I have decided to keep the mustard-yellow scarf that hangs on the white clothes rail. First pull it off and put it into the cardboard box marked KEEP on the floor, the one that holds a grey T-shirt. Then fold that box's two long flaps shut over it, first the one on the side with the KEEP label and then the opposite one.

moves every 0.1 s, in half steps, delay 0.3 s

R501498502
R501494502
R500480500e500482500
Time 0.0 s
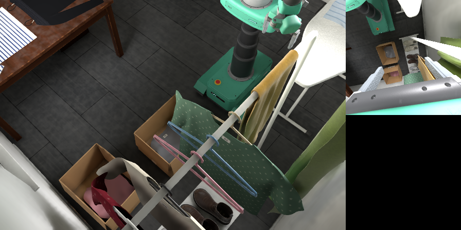C562 R595762474500600499573500432110e599705533

R500464500e500464500
R503452501e500456500
R501446502e500454500
R501448502e501454502
R501450502e501454502
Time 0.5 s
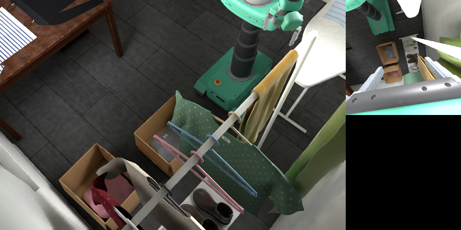C562 R595755474500600499573500432110e599698532

R500452500e501456502
R502460499e500460500
R501476502e503470501
hold
R503498501
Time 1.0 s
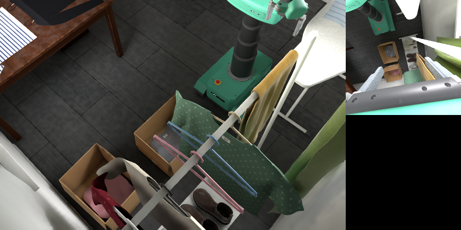C562 R595742474500600499573500432110e599686532

R500496500
hold
hold
R497496495496496500497
R494494487491490500500
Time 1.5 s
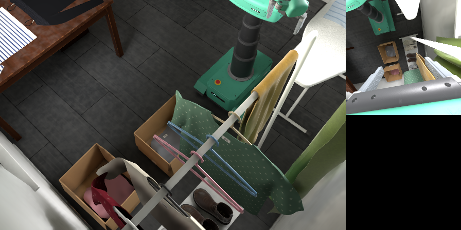C562 R595741474500600499573500432110e599684533

R490490478485482500500
R488488468478478499495
R486486465475474498500
R484486465476474500500
R487486466476474500500
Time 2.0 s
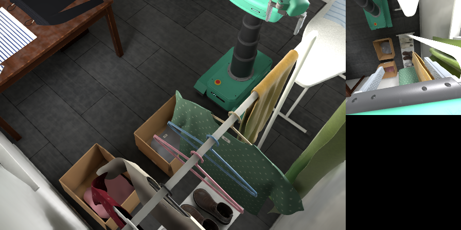C562 R593740469501599489581493442103e598683535

R487484466473474499496
R487484466473474499500
R487486466475474498500
R487484462475474498500
R487484466476474500495
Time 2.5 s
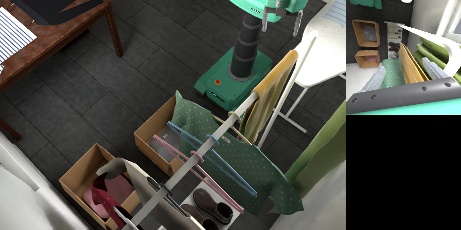C562 R589737460507594468592482467099e593681539

R487484466473474499500
R488486468473474499500
R489486466475474498500
R489486466476474500496
R487486466476474500500
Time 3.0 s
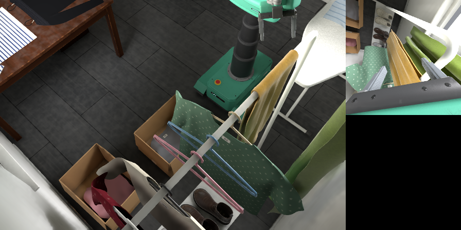C562 R585733450519585450597476496094e584682541

R490486469475474498500
R490484469475474498500
R488482470475474498495
R490482469475474498500
R488484470476474500500e465528477
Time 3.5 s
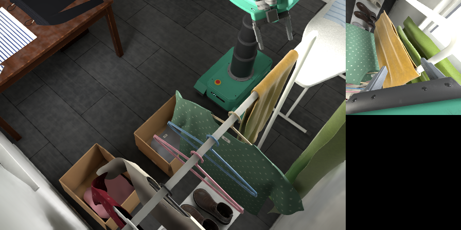C562 R582730441532573440595478523090e576686539

R490486469476474500500
R488484468475474498495
R488482470474474497500
R490486469477474497500
R490486474479478498500
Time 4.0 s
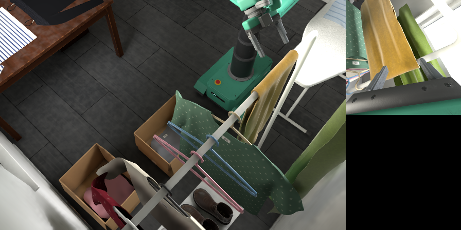C562 R579725432550557435584487553080e564697530

R494488477479482498500e471566452
R496488482482484499500e466556460
R497492488488486499500e463550468
R499492494492492497500e472534478
hold
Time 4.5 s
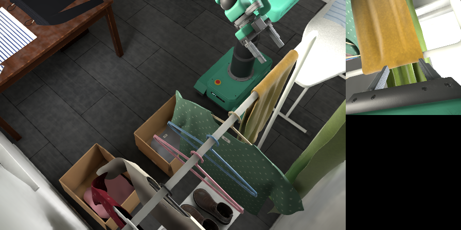C562 R576723425564545437571498571080e556716517

hold
hold
R500498500500500500500
hold
hold
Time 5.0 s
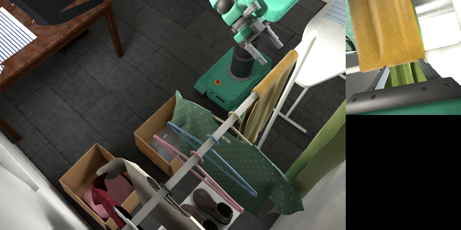C562 R576722424566542438568500573080e553720514

hold
hold
R503494503
R503492503
hold
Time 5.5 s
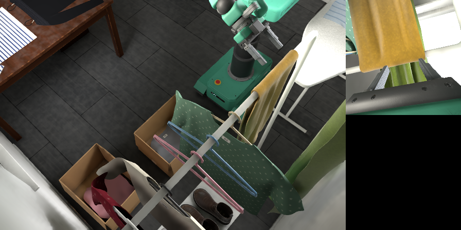C562 R576722424566542438568500573080e553720514

hold
hold
hold
R504498498
R504500494
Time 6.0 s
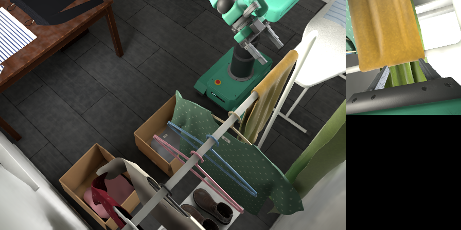C562 R576722424566542438568500573080e553720514

R505502491
R503504492
R505502491
R505500491
R500502491
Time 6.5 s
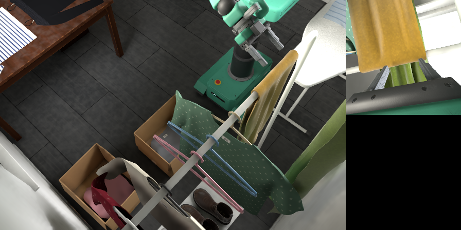C562 R577723422566542438568500573080e553721513

R507504492
R502506495
R506506493e484508494
R506504495e487504495
R505502496e500498496
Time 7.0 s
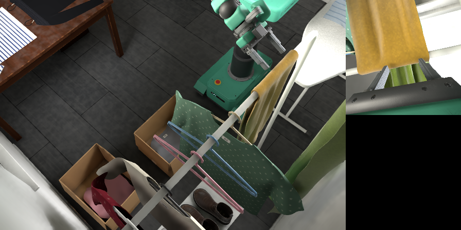C562 R578724419566542438568500573080e551723511

R513500494e507492497
R506502495e505492497
R506502495e505496496
R508502494e506500493
R501498502
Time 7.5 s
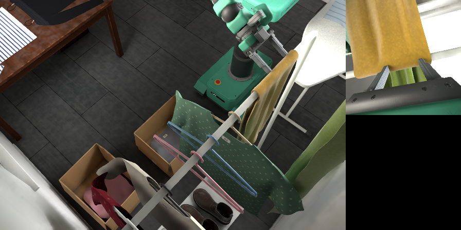C562 R580726418567542439568500573080e551723511

hold
hold
hold
R503496501
hold
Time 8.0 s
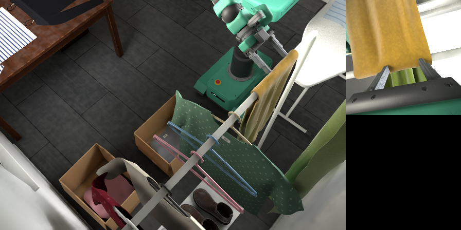C562 R580726417566542438568500573080e551721512

R503498501500500500490
R504498500500500500490
R505498497500500500490
R505500497500500500490
R506500499500498500490
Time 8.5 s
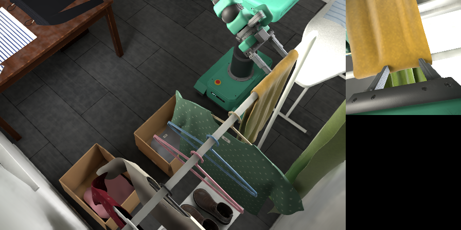C562 R580726418566542438568500573070e552721512

R506500499500498500490
R505502496500500500490
R507500497500500500490
R505500497500500500490
R505502497502500499490
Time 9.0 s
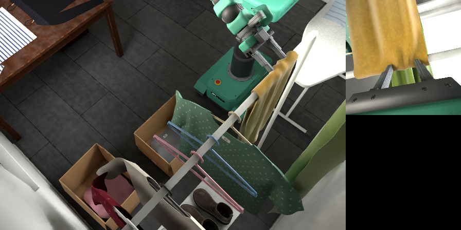C562 R580726417566542438568501573051e551721511

R508502498502498499490
R507502497500498500490
R506502495500500500490
R508500498500500500490
R507500497500500500490
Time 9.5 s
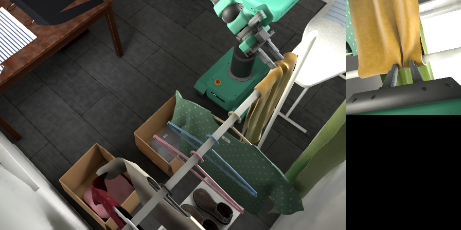C562 R580726417566542438568500573031e551725510

R507500497500500500490
R510502498500500500492
R507502497500500500493
R507502497501500502495
R505502496500498500495
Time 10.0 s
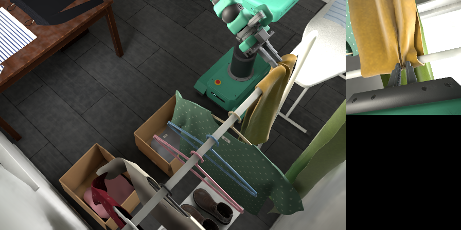C562 R580726417566542438568500573010e551722511

R507502497500500500495
hold
R507502497
hold
hold
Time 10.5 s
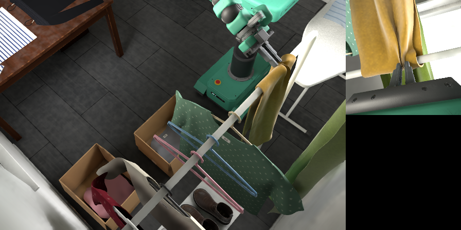C562 R580725418566542438568500573009e551721511

hold
hold
hold
hold
hold
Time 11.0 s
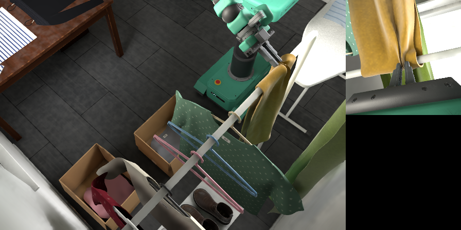C562 R580726417566542438568500573009e551721511

hold
hold
hold
hold
hold
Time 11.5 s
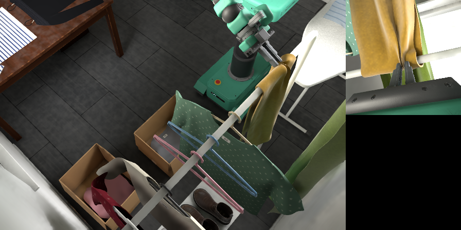C562 R580726417566542438568500573009e551721511

hold
hold
hold
hold
hold
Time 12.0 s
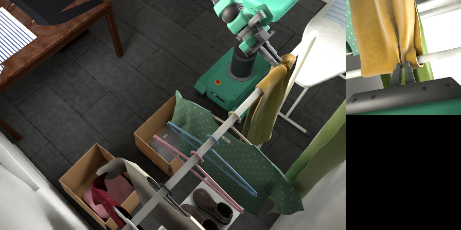C562 R580726417566542438568500573009e551721511

hold
hold
hold
hold
hold
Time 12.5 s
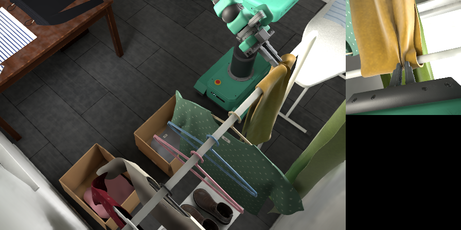C562 R580726417566542438568500573009e551721511

hold
hold
R496498506
R483492516
R463482535503504501500
R446478549507510501500
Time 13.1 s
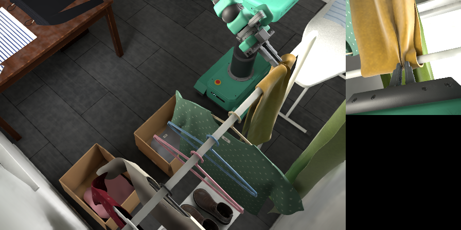C562 R580726418566542438568500573009e551720512

R435478561512518501500
R430478563515524504500
R425480566517528503500
R425484566519530502500
R428488564521532502500
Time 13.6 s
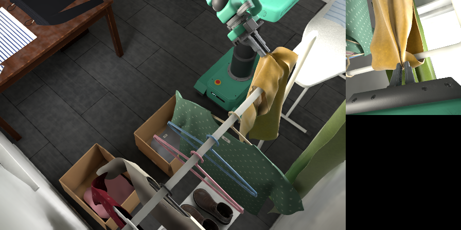C562 R567722429560545434575496566009e549704528

R429490561519532502500
R430496559519532502500
R431504556519532502500
R433510555518530501500
R436514558518530501500
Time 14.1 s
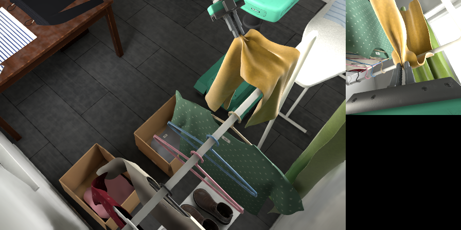C562 R546719446540557428591488540009e549690546

R438522553518532501500
R440524552519532502500
R440528552519530502500
R440534552518530501500
R439538550518532501500
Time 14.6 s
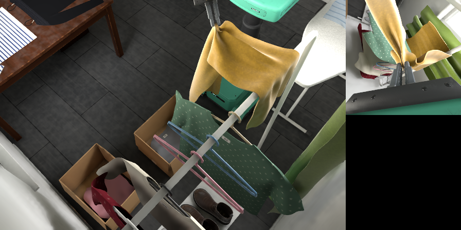C562 R528724460518569430598484510009e550684556

R442538551519532502500
R444538550519532502500
R442538551519532502500
R444538550521532502500
R443538553518532501500
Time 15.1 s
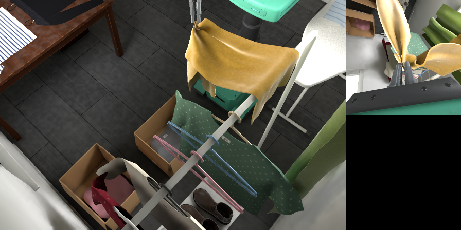C562 R511735474499580440597486479009e551684559

R443538553518530501500
R446538554518530501500
R447538548518530501500
R451534547516530501500
R460524538512522503500
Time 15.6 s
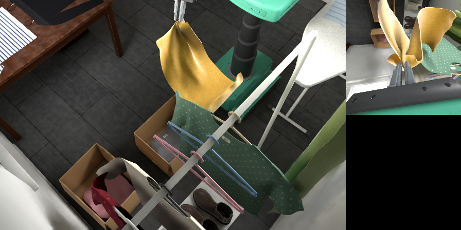C562 R495746488483589457586492450009e548686558

R476510524508514503500
R490502511
R496498506501504502500
hold
hold
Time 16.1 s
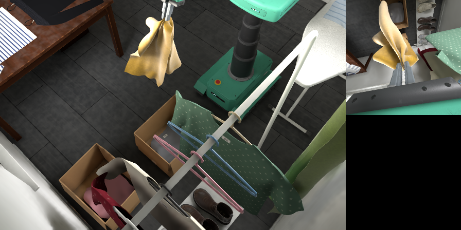C562 R484754498475593472574499433009e545690556

hold
R500498500
R500502500
R501510502
R503516501
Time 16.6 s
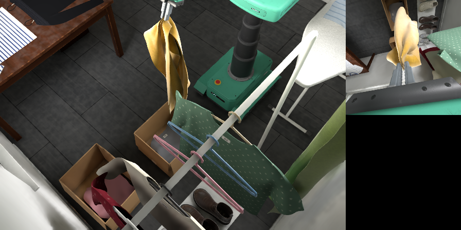C562 R484754498475593473573500432009e545690556

R503514503
Re497524503
Re497522503
Re495522504
Re495522504
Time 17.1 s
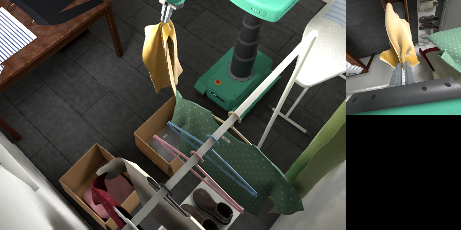C562 R484758498475593472573500432009e545691555

R501496502e495522504
Re495522504
Re495522504
Re495522504
Re495522504
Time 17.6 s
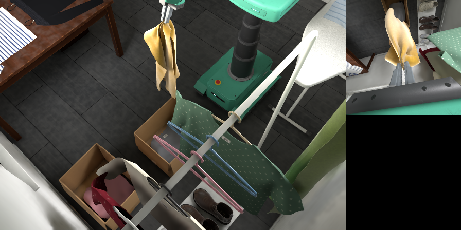C562 R484758498475593472573500432009e545691555

Re495522504
Re495522504
Re495522504
Re495522504
Re495522504
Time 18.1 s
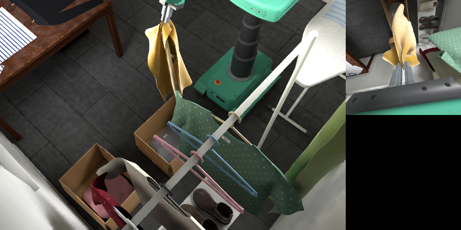C562 R484758498475593473573500432009e545691555

Re495522504
Re495522504
hold
hold
R501498502
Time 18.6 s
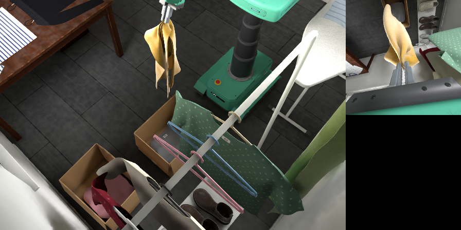C562 R484758498475593473573500432009e545691555

R501500502
R503506501e502510499
R503512501
R501520502e501520502
R500526500e497532503
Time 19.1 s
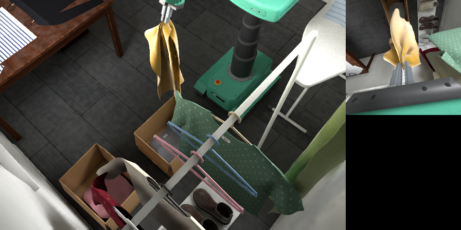C562 R484759498475593472573500432009e546692555

R500530500e500542500
R501532502e504544498
R502542504e505546496
R503548501e503548497
R502546499
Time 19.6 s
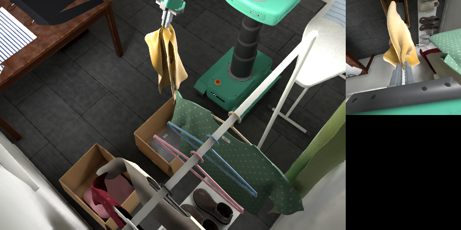C562 R484767498475593473573500432009e545701555

Re498522501
R501518502e498524505
R501528502e500532504
R500536500e498540501
R502540499e503546497
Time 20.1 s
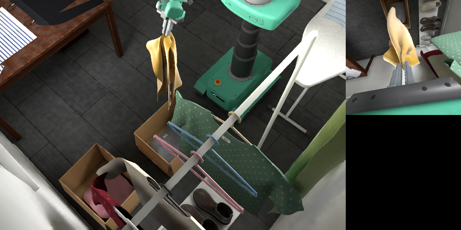C562 R484777498475593473573500432009e546708555

R501538502e504546498
R501538502e502544499
R501540502e500542500
R501538502e502538499
R501534502e500538500
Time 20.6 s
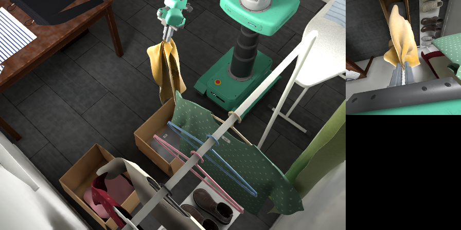C562 R484789498475593473573500432009e545722555

R503532501e502538499
R501522502
Re494522507
Re493514508
Re494516507
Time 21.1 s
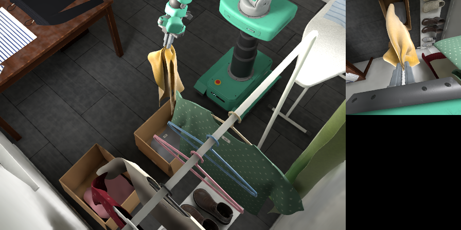C562 R484800498474593473573500432009e546731554

Re495516509
Re495516509
Re495516509
Re495516509
Re495516509
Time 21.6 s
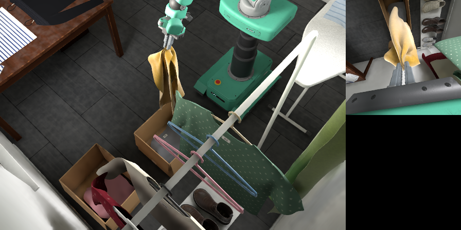C562 R484800498475593473573500432009e546731554

Re495516509
Re495516509
Re495516509
Re495516509
Re495516509
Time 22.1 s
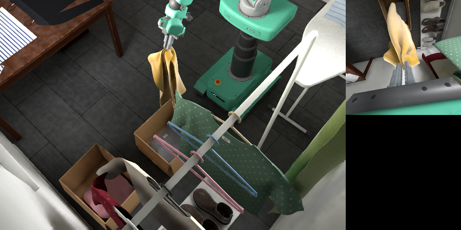C562 R484800498475593473573500432009e546731554

Re495516509
Re495516509
Re495516509
hold
hold
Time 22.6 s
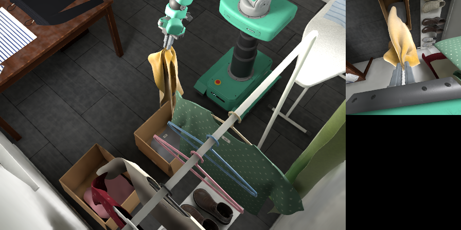C562 R484800498475593473573500432009e546731554

hold
R501502502e502506499
R501512502e501516497
R502522499e503528497
R501528502e502534499
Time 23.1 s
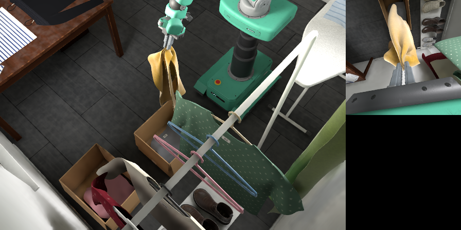C562 R484800498475593473573500432009e546732554

R501540502e500542500
R501546502
R501526502e500520500
R503524501e499530503
R503534501e503542501
